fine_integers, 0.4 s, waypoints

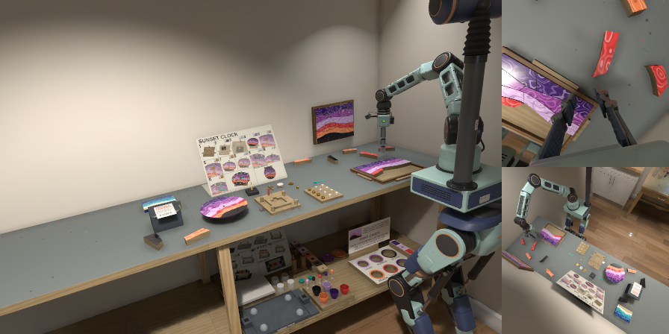R 575 -161 82, -1 1 -100, 73 -68 -1, 45. Base. Camera -758 1149 648, 88 -35 -33, -40 -91 -11
57530,-16138,8172,-28653,-12527,26,4465,0,0,0

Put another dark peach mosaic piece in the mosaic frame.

67436,-15859,7049,-30849,-5543,3,4466,0,-14,0
